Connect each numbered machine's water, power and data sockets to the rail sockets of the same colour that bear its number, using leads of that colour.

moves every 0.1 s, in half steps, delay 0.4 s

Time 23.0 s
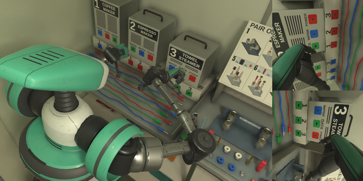C545 R561694449577562484520501598072t515488623i515605624m506544575r490540566l479539560e558680359 L482702517462562569412500452072t515512623i515394624m506457574r490459566l479461560e414719451

hold
hold
hold
hold
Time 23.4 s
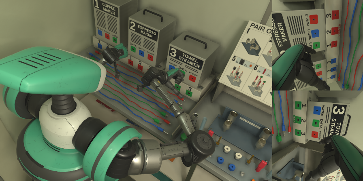C545 R559693447577562484520500598072t515488623i515605624m506544575r490540566l479539560e558680359 L480701515463562569412500452072t515512623i515394624m506457574r490459566l479461560e413719451

hold
R499512507500504500500t500505501i500491501 L490504511500498500500t500495501i500504501
R495528513500510500500t500510501i500485501 L473510524500494500500t500490502i500510502
R487550524501518502500t500511501i500485501 L451518541500490500500t500489501i500511501
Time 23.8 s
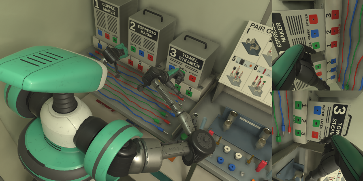C545 R560694447577562484520500598072t515488623i515605624m506544575r490540566l479539560e558680359 L481701515463562569412500452072t515512623i515394624m506457574r490459566l479461560e413719451

R482568533501524502500t500513500i500487500 L435526555499488498500t500487500i500513500
R478584539501528502500t500512500i500487500 L422530565499486498500t500490500i500511500
R479590541501530502500t500512500i500488500 L418530570499486498500t500489500i500512500
R482592537501532502500t500512500i500488500 L418530570500484500500t500488500i500512500
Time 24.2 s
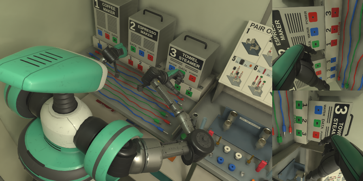C545 R560696448577562482523500597062t515493624i515596625m506544575r490540566l479539560e557682361 L478702517461562569413500451064t515507624i515400625m506457574r490459566l479461560e412720451

R487590528503532501500t500511500i500488500e450528552 L418530570500484500500t500489500i500512500
R491586519503526501500t500510500i500495500 L420530569498484501500t500490500i500512500
R496576511503522501500t500509500i500495500 L420528569499484498500t500491500i500510500
R499560503501514502500t500502500i500499500 L418530570499484498500t500491500i500505500
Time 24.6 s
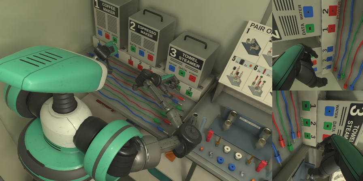C545 R556712455571563468541500591038t515508624i515579625m506544575r490540566l479539560e549689373 L463708530456563564418501443042t515493625i515415626m506457574r490459566l479461560e403720451

R500538500500508500500t501510498i502486497m500500498r500501499l500500499 L419532567500486500500t500497499i500506499
R500516500t500501500i500498500m500499500r500501500l501500500 L425536562500486500500t501482495i502521494m500500498r500500497l500499498
R500504500t500503500l500500501 L437544554500486500500t500497500i500501500m500499500r499500500l500499500
Rt500510498i500492498m500500499r500500499l500500499 L458558537500486500500t501489498i501507498m500500499r500500499l500500499
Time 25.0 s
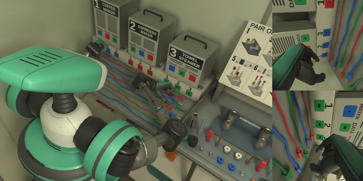C545 R553730459562564455559500581020t515521624i515569625m506544574r490540566l479539560e539695382 L446714544449563558425500434021t515480625i516430626m506457574r490459566l479461560e396719452

Rt502526492i504476491m500500497r500500497l500500497 L478568519500490500500t499506502i498489503m500500501r500500501l500501501
Rt500501500i499500500m500501500r500499500l501500500 L494562505500494500500
Rt499490503i497514504m500500502r500500502l500500501 L498542501i499492502
Ri497515504r500500502 L500520500
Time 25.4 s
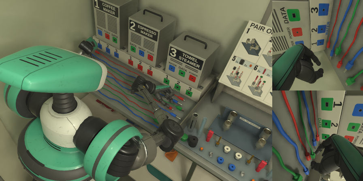C545 R553735459561564453561500579013t516526624i516564625m506543574r490541566l479539560e537696383 L431723557443564552433500426001t516467622i516444623m506457573r490459565l479460559e392717453

Ri499507501
hold
L500500500
R500500500 L500502500
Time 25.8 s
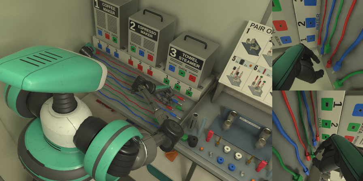C545 R553735459561564453561500579004t516533623i516560624m506544574r490540565l479539559e537696383 L428734559440564548437500423011t515472624i515435626m506456574r490460566l478461560e392719451

R500508500500502500500 L499508503
R497514499501504502500 L498516505499500498500
R497520499501504502500 L498522505
R497522499 L497524504
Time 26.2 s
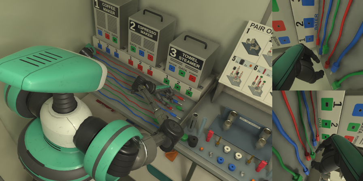C545 R553735459561564453561500579013t515527624i516566625m506543575r490540566l479539559e537696383 L428735559440564549437500423012t515472624i515434626m506456574r490460566l478461560e392719451

R499522498 L498524501
R500518500 L500518500
R500510500
hold
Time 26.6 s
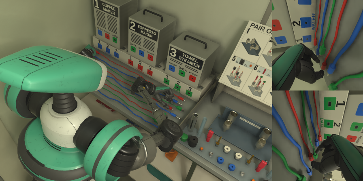C545 R553739459559565452563500578013t515527624i516566625m506543575r490540566l479539559e536697383 L427739560441565548437500423012t515472624i515434626m506456574r490460566l478461560e393719451

L500504500500500500500
R500502500500500500500
Rt500504500i500498500 Lt500496500i500504500
Rt500506500i500495500 Lt501494500i501506500
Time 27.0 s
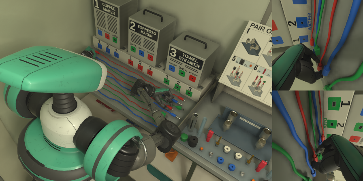C545 R553741459559565452563500578013t515527624i515566625m506543575r490540566l479539559e535699383 L427742560441565548437500423012t515472624i515434626m506456574r490460566l478461560e393720450

Li501507500
Rt501505500i501494500 Lt500495500i501508499
Rt501505500i501493500 Lt500496500i501508499
Rt501505500i501493500 Lt500499500i501505499
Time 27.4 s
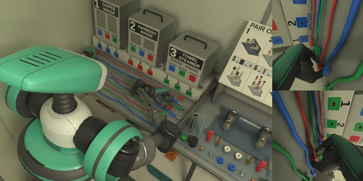C545 R553741459559565452563500578011t514529625i515566625m506543575r490540566l479539559e534699383 L427742560441565549437500423010t514471624i515435626m506457574r490460566l478461560e393720450

Rt500501500 Lt501493498i502509497m500500499r500500499l500499499
Rt501508498i502489497m500500499r500500499 Lt502486495i503516494m500500497r500500497l501500497
Rt501515495i503482494m500500497r500500497l501500498 Lt502481493i503520492l501499497
Rt502520492i504478491 Lm500500497r500500497
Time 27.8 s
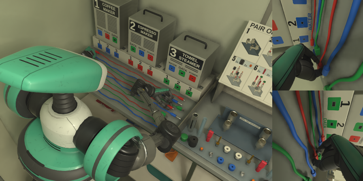C545 R553741459559565452563500578003t515534625i515562627m506543574r490540566l479539559e535699383 L427742560441565549437501423004t515467625i515439626m506457574r490460566l478461560e393720450

R500500500m500500497r500500497l501500497 L499500498m500500497r500500497l501499498
R500492500t502520493i504478491m500500497r500500497 L499492498m500500497l500500498
R500480500m500500497r500500497l501500498 L500480500m500500497r500500497l500500498
R500460500t502515496i503484495m500500497r500500497l500500498 L502460499t501488496i502514495m500500497l500500498
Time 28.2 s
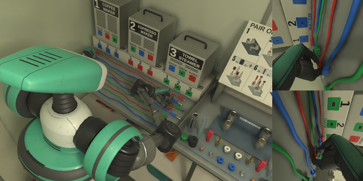C545 R553741459559565452563500578001t515536625i515560626m506544573r490540564l479539558e535699383 L427742560441564549437501423002t515465624i516441626m506456571r490460563l479461557e393720450

R497450499t501510497i502489497m500500497r500500497l500500498 L501448497t501493498i502510497m500500497r500499497l500499498
R497454499m500500497l500500498 L501452497m500500497l500499498
R498468501m500500497r500501498l500501498 L502466499m500500497l500499498
R501482502m500500497 L500484500t501491497i501509497m500499498r499499498
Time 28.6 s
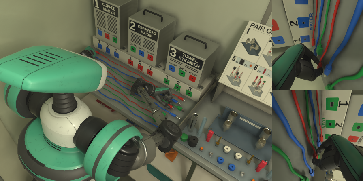C545 R553739459559565452563500578001t515536625i516559626m506544569r490540561l479539555e535698383 L427740560441565548437500423002t515465624i516441626m506456568r490460560l479460554e393720450

hold
Rm500501498r499501499l500501499 L500498500
R499500498
hold
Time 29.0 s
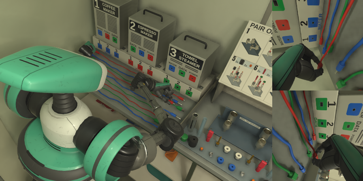C545 R552731459559565452563500578002t515535625i516560626m507544565r491540558l479540553e537696383 L428731560441565548437500423003t515466624i516441626m507456564r490459557l478459552e393718452

Rr500502499l500501499
hold
hold
R500498500 L505494491500504500500
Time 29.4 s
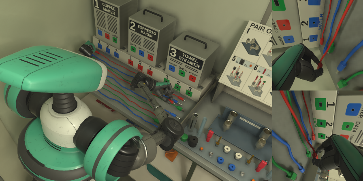C545 R552730459559565452563500578002t515535625i516560626m507545563r490541557l478541552e537695384 L428731560441565548437500423003t515466624i516441626m507455563r490458556l478459551e393718452

R500496500500496500500e506492499 L511488481501510502500
R497492499499492498500 L521478466500520504500
R496488497497490499500 L532468450499530507500
R495484498498486501500 L537462438499536507500t501490497i501510497r500499500
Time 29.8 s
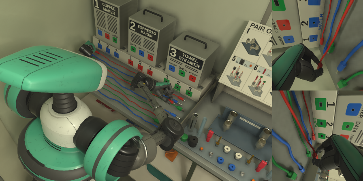C545 R552730459559565452563500578002t515535625i516560626m507545563r490543556l478542551e537695384 L428731560441565548437500423003t515466624i516441626m507455563r490458556l478459551e393718452

R497480499498484501500 L540458435499538507500t502488496i502512496m500500499
R496478500498482501500 L543460436499538507500t501486496i502514496
R495478498497480499500 L546462439497538508500t502485495i503515494
R495478498496478500500 L551474445497538508500t502483494i503517493
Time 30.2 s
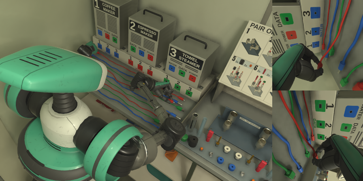C545 R552729459562564454559501581002t515535625i516560626m507545563r490543556l478542551e538694383 L433726552448563558425498434003t515466624i516441626m507455563r490458556l478459551e388719450

R495478498496478500500t502511497 L558488450497538508500t502481493i503519492
R495476498498480501500 L566500458499538507500i503518493
R495476498498480501500 L573506463499538507500
R496478500496480500500 L577508466499538507500
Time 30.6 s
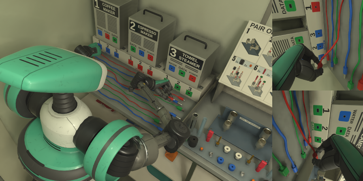C545 R551724459568563462547502588002t515535625i516560626m507545563r490543556l478542551e542693380 L442718540461561570410493456003t515466624i516442626m507455563r490457556l478459551e381718448

R496478500496480500500 L575510467499538507500
R495478498497480499500 L573510468499540507500
R493478499498478501500 L575510467499540507500e524496518
R493478499496478502500 L575510467497538508500
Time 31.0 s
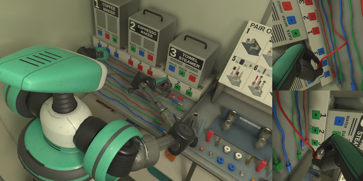C545 R550720460573562472533504594002t515535625i516560626m507545563r490543556l478542551e545691376 L457718532478559577402487482002t515465624i517441626m507455563r490457556l478459551e379716449

R493478499496480500500 L575510467497538508500
R493476499497480499500e515482484 L573510468499538507500t504482494
R491478500497480499500e517482483 L575510467499538507500
R493478499498480501500 L573510468499538507500
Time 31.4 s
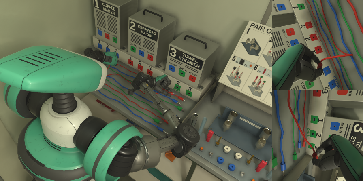C545 R549715460576562481519506598002t515535625i516560626m507545563r490543556l478542551e549689372 L473720525497559581402482509002t514465624i517441626m507455563r490457556l478459551e383715453

R493478499496480502500 L570512471499538507500
R493476499496478500500 L563514484498536505500
R491478500496478500500 L550520499498530505500
R493480499498480501500 L537528513497522504500
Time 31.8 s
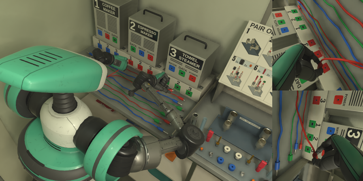C545 R548711460579561491505508600002t516535625i516560626m507545563r490543556l478542551e552686369 L490722518514560579409476535002t515465624i517441626m507455563r490457556l478459551e390713457

R493478499498480501500 L529534524499516503500
R495482498497484499500 L525534530t504483494i502517494r500499499
R496484500498486501500 L523534529t503486495i501514495l500499499
R496490500498490501500 L518526525t504484494i502516494
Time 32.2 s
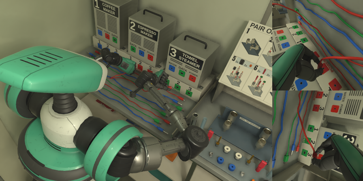C545 R546706461579561502489511599002t516535625i516560626m507545563r490543556l478542551e554684366 L502726516530561573421472555002t515465624i517441626m507455563r490457556l478459551e398711461

R497492499498494501500 L512518516t503485495i502515495
L506508508t502487496i502513496
R500498500500498500500 Lt501492498i501509498
Li501509497
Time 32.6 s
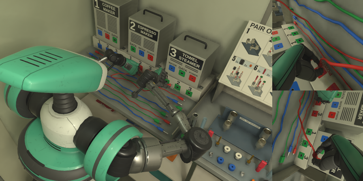C545 R545703461578561510478512597002t516535625i516560626m507545563r490543556l478542551e556682363 L508733521533562571424472559002t516465624i516441626m507455563r490457556l478458551e404710462

hold
Ll500500501
hold
hold
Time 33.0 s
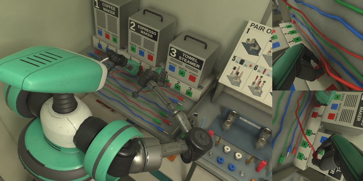C545 R545702461578561511476513596002t516535625i516560626m507545563r490543556l478542551e556682362 L509735523533562572424472559003t516466624i516441626m507455562r490457555l478458550e406710462

L500500500500502500500
L503498505499510498500
L505494511498518496500
L506494513498514496500
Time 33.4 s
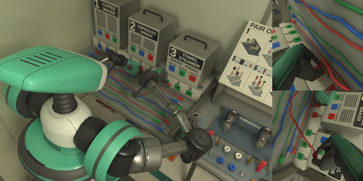C545 R545702461578561511476513596002t516535625i516560626m507545563r490543556l478542551e556682362 L509735523533562572424472559003t516466624i516441626m507455562r490457556l478458551e406710462

L508498512
L509500509500502500500
L509498509502502499500
L506500508505502496500
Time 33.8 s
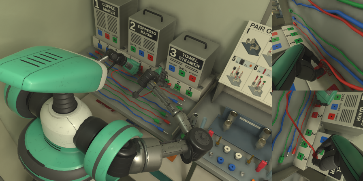C545 R545702461578561511476513596002t516535625i516560626m507545563r490543556l478542551e556682362 L510734524539562568429474565003t516466624i516441626m507455562r490457556l478458551e407709463

L503502507507502492500t499489497
L502504504516506486500t499487496i502511497
L499504503524508480500t499486495i502513495
L496506502525508477500t499484495i502515495
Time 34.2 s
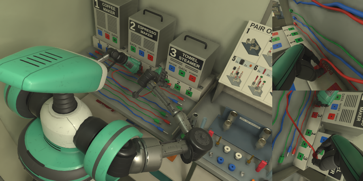C545 R545702461578561511476513596002t516535625i516560626m507545563r490543556l478542551e556682362 L512734526541561568430474566003t517466624i516442626m507455562r490457556l478458551e409708464

L498504501521508479500t499483494i503517493
L500502500514506487500t499482493i503519492
L501498502506502495500
Li503519493
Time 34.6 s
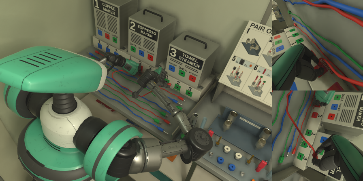C545 R545702461578561511476513596002t516535625i516560626m507545563r490543556l478542551e556682362 L512735526550548572430473566002t517465624i516441626m507455562r490457556l478458551e406710462

hold
L501498502500500500500t500479492i504522491
L504494505494498505500t501473488i506528487
L506490508488498512500t501472488i506529486
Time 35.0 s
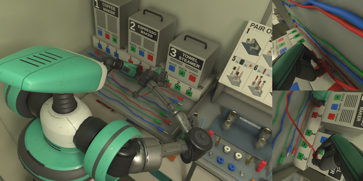C545 R545702461578561511476513596002t516535625i516560626m507545563r490543556l478542551e556682362 L511735527555539574430474566002t517465624i516441625m507455562r490457556l478458551e402713459

L510490511490500511500
L511494515494502505500i506529486
L513498518498504501500t500473488
L513498518500504500500
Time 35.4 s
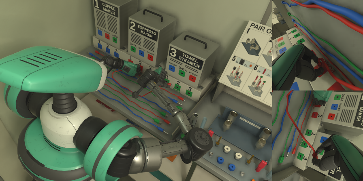C545 R545702461578561511476513596002t516535625i516560626m507545563r490543556l478542551e556682362 L512735527554543573430474567002t517465624i516441626m507455562r490457556l478458551e403713460

L512498516t501473488
hold
hold
hold
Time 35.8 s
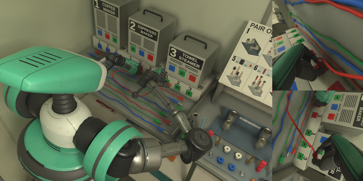C545 R545702461578561511476513596002t516535625i516560626m507545563r490543556l478542551e556682362 L513734528553548570433474569001t517464624i516441626m507455562r490457556l478458551e407710462

L501500502
L494500492
L494500492
L497498493
hold
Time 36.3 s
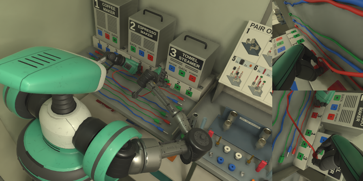C545 R544702460578561511476513596002t516535625i516560626m507545563r490543556l478542551e556682362 L513734528553548569433474570001t518464624i516441626m507455562r490457556l478458551e407709462

hold
Lt501479491i504523490
L497498495t500493498i501508498
Lt500501500i499500500
